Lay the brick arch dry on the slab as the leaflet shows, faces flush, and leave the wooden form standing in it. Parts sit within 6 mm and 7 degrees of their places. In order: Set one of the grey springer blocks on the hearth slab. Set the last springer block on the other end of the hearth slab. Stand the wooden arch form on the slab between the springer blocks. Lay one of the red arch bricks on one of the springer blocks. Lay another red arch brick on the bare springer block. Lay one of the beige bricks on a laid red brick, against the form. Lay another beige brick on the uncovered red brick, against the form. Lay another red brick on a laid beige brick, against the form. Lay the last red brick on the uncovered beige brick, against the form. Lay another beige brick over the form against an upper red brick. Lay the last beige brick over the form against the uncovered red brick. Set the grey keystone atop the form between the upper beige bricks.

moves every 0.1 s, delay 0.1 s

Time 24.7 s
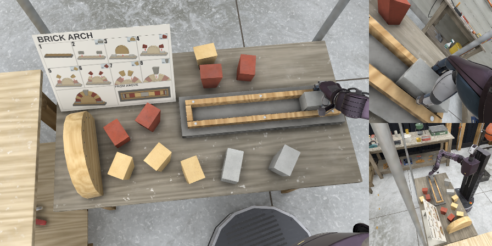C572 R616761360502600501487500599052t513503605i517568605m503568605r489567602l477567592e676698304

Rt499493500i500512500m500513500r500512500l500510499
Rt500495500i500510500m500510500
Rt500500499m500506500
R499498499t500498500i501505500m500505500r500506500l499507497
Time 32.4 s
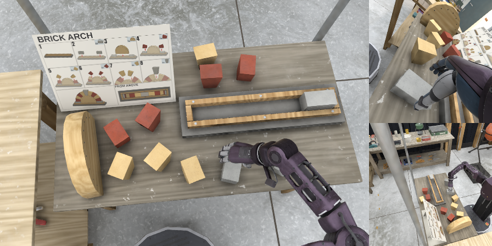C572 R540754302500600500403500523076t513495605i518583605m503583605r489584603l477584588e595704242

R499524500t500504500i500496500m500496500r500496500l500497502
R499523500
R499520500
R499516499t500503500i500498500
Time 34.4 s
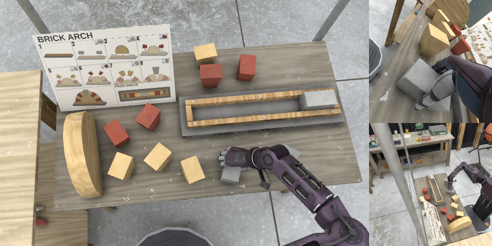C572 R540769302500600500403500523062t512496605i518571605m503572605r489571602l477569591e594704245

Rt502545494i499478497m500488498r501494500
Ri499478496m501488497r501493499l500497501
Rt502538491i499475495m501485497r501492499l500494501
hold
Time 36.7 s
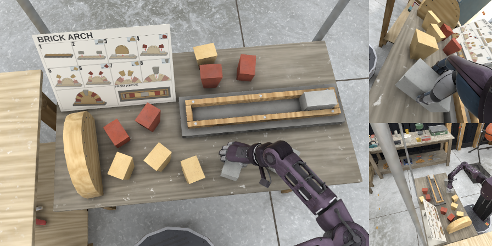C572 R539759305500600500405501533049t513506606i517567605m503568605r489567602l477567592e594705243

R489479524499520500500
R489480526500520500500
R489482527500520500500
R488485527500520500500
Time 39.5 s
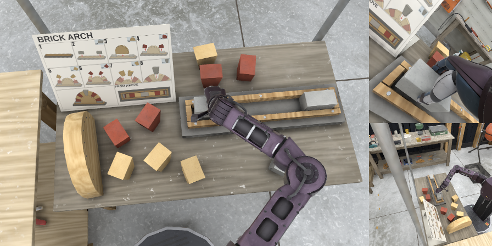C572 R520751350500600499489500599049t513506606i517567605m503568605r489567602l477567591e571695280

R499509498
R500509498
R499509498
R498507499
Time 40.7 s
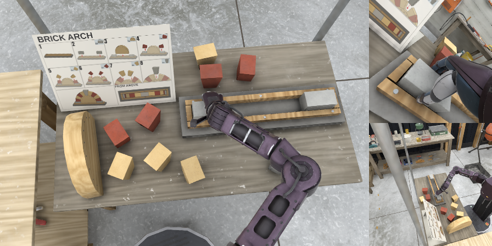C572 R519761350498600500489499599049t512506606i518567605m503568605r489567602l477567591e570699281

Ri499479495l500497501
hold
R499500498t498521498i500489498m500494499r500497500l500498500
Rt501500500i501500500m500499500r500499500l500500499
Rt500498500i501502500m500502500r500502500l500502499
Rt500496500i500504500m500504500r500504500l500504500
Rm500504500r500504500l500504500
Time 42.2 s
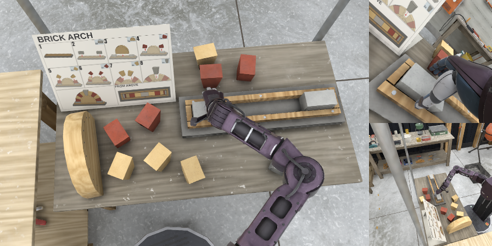C572 R519755350498600500488500599074t512496605i518583605m503583605r489583602l477582589e571697280

R478473491500487500500
R469474488501482500500
R464475485501480501500
R461476484500479501500
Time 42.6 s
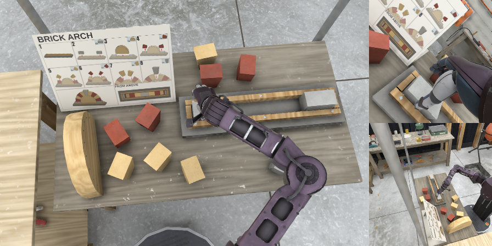C572 R510744347498600501469499595075t512496605i518583605m503584605r489583602l477584588e570693280

R460477484500480501500
R460478484501480500500
R459479484501479500500
R457480483501479500500e482488511
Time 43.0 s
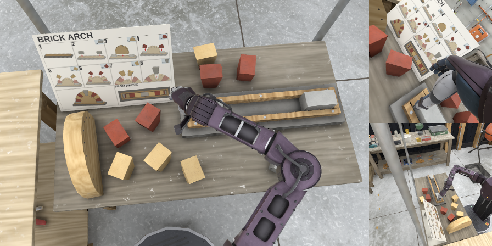C572 R494735341497600501444498583075t512496605i518583605m503584605r489583602l477584588e566690283

R456482483500479500500e479488512
R455484483500479500500e475489513
R455487483500479500500
R454488483501480500500
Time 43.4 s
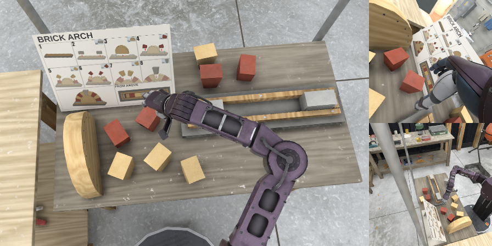C572 R477729334498600500422498563075t512496605i518583605m503584605r489583602l477584588e557685288

R453489483501480500500
R452490482501479500500
R452491481500479500500
R452492481500480500500e461498510
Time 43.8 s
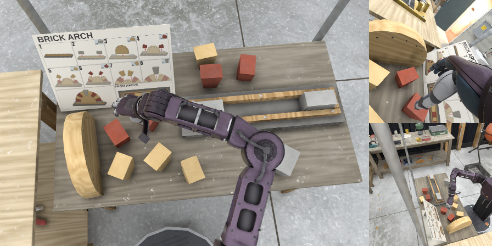C572 R458724328498600501408498538075t512496605i518583605m503584605r489583602l477584588e544684294

R452492480500480500500e458497508
R451493480501480499500
R451494479501479499500
R452495479500480499500
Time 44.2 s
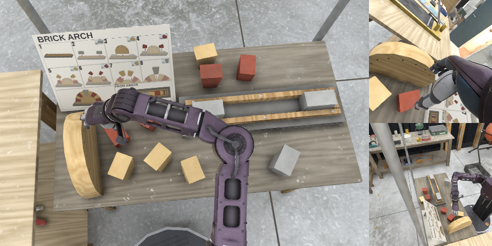C572 R439722321499600500401499511075t512496605i518583605m503584605r489583602l477584588e527683297

R454496479500481499500
R460498482500483499500
R469501486500487500500e465503495
R480503490500492500500
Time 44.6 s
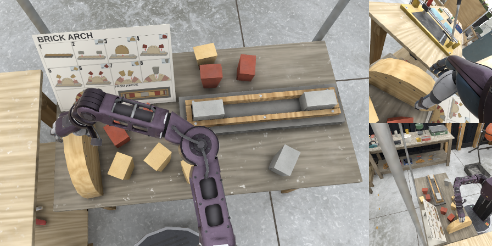C572 R422720314501600500401501485075t512496605i518583605m503584605r489583602l477584588e508686297

R491502495
hold
hold
hold
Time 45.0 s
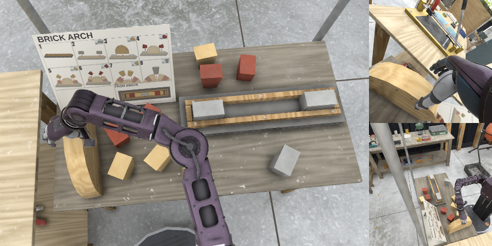C572 R418721312501600500402501481075t512496605i518583605m503584605r489583602l477584588e502686296

hold
hold
R500500499
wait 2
R500507499500499500500
R500515498
R500522498
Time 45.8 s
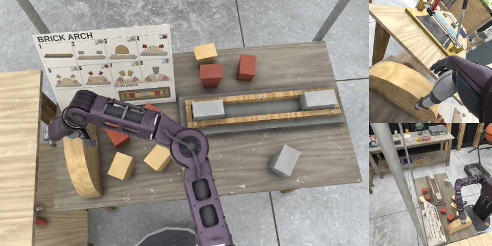C572 R419723312501600500402501480075t512496605i518583605m503584605r489583602l477584588e502687296

R500523498t500504500i500496500m500496500r500496500l500499501
R500522499t501511501i500494501m500497500l500497502
R499519499t500503500i500497500m500496500l500499501
R499516499t501514501i500493501m500496500l500498501
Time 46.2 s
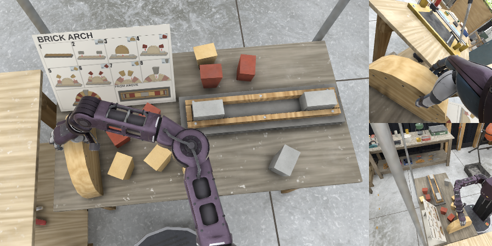C572 R419732312501600500402500480065t513502605i518579606m503581605r489580602l477582589e503692297

R500512498t500497499i500500499m500499500
R500506498
R500502499t500492499
Rt500496500i500502500
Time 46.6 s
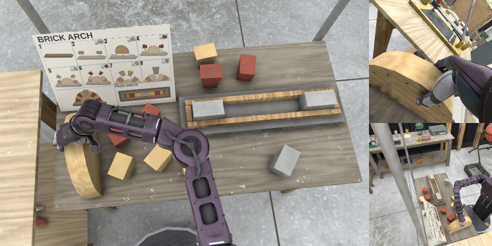C572 R419736312501600500402500480064t513502605i518578605m503579605r489580602l477581590e503695298

Rt500505500i500494500m500495500r500495500l500496502
Rt500505500
Rm500495500r500495500l500496502
Rt500504500i500494500m500495500r500495500l500496501
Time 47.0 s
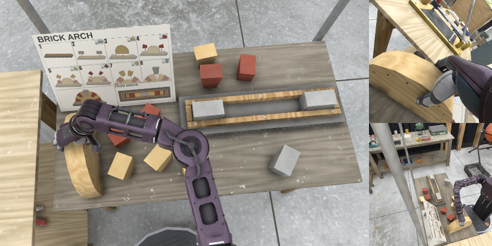C572 R419736312501600500402501480058t513504605i518574605m503576605r489576602l477578591e503695298

Rt500504500i500499500m500495500r500495500l500501500
Rt500505500m500495500r500495500
Rt500499500m500495500r500495500
Rt500515499i500490500r500498500l500498501
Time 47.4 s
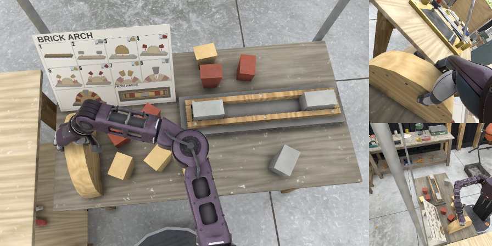C572 R418736312501600500402501480053t513506605i518572605m503571605r489571602l477577591e503695298

Rt502532494i500481498m500491498r501496500l500498501
Rt504545485i499475495m501488497r501494499l500497501
Rt504544486m501487497
Rt504544485i499474495m501485497r500493499
hold
Ri500474494l500498501
hold
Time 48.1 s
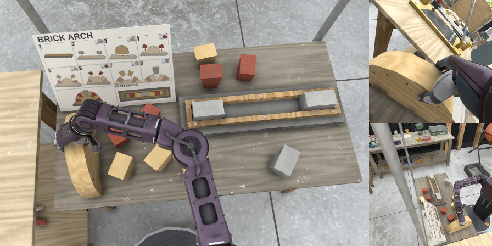C572 R419736312501600500402501480048t513509605i518570605m504570605r489570602l477575592e503695298

hold
R500496499
R500491499
R500483499e500489499
R500473498e501483498
R501464498e501480497
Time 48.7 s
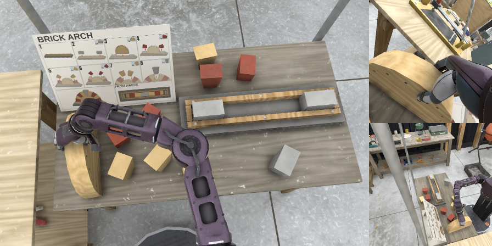C572 R419736312501600500402501480048t515508605i518570605m504570605r489570602l477574592e503694297

R503455499501501501500e501479497
R507450501500505501500e504475497
R513447503501509500500t501544484r501494500l501501500e511472496
R523449506501514500500e522470496
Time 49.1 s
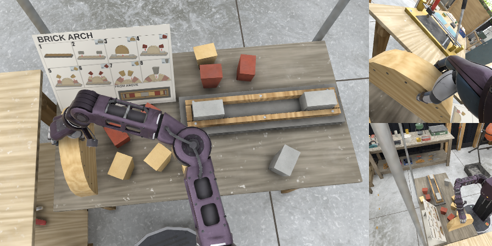C572 R419722312500600500402500481048t515509605i518570605m504570605r489569602l477573592e504685297

R532451509501516500500e530469495
R542459512500517500500t500544484l499499500e539475495
R548468515500517499500e542482495
R552477517501518499500e544488495
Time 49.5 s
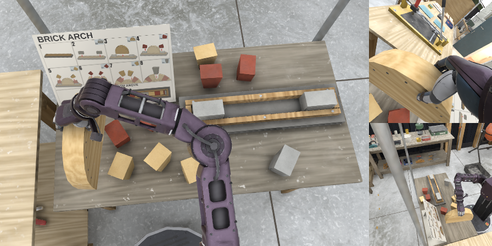C572 R432702316500600501400500503048t515509605i518570605m504570606r490570602l478574592e516674295

R552482519501518499500m500485496l500499500e544492493
R553488520501517500500e543496492
R553492521500517500500e541499491
R553495522500517499500e538501490
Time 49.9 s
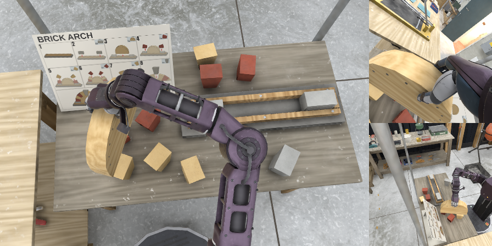C572 R453696324501600501404500527048t514509605i518570605m503570606r490570602l477572592e533671293

R551498523501517499500l500499500e533503491
R550500523501516499500e532505490
R550503524501516499500e530508490
R550504524501517500500e527507490
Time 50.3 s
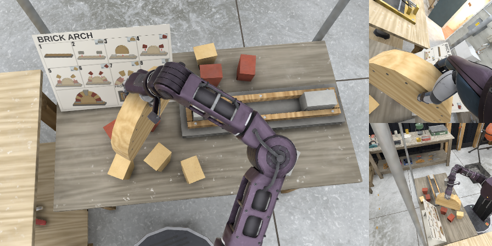C572 R472697333501600502411500546048t514509605i518570605m503570606r490570602l477572592e548673289

R550505524501517500500e525508490
R551504522501517499500e523508490
R552504521501517499500r500493499l500499500e521508490
R553504518500516499500e521508488
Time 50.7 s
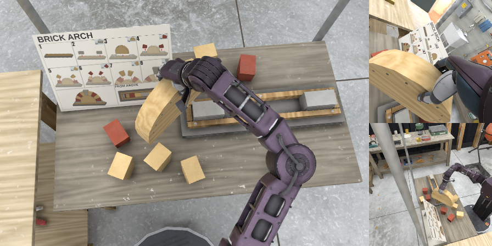C572 R492700343501600502424500566048t513509605i518570605m503570606r490570602l477571592e558676285

R553503517501516500500e519507489
R554503514501516499500e519507488
R555503512501517499500e518508488
R556502508500517499500e518508487
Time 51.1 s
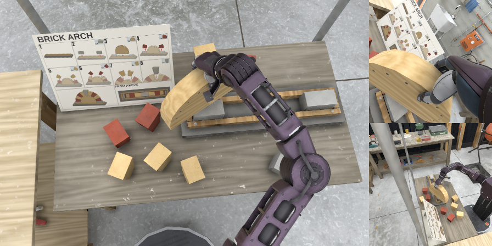C572 R514704351502600502441500581048t514509605i518570605m503570606r489570602l477571592e566680280

R556501505500516500500e518508485
R556499501501516499500e518507484
R555498498501516499500e517508484
R551498497500515499500e513507488
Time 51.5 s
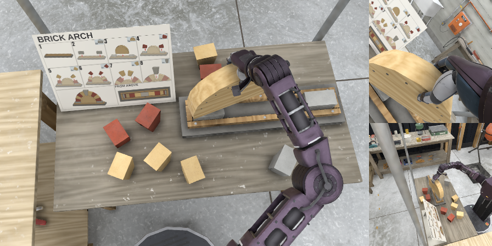C572 R540707355503600501464500593048t513509605i518570605m503570606r489570602l477571592e574683275

R547499497500513499500e511507489
R539500498501511499500e509505490
R532500497501509499500e507503492
R524500497500507500500e505503493
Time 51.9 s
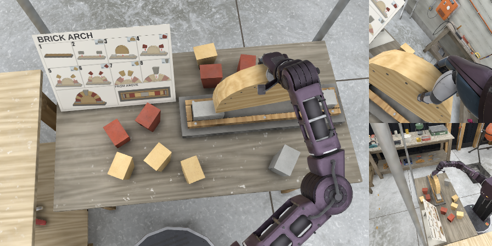C572 R560708355504600501482500598048t513509605i518570605m503570606r489570602l477571592e579686270

R518501497500505500500e503503497
R509500498500503499500e501502499
Rt501544484l500498500e500501499
hold
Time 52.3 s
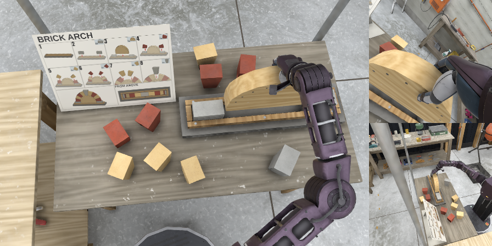C572 R568711354504600500490500599048t513509605i518570605m503570606r489570602l477571592e580688268

hold
hold
hold
hold
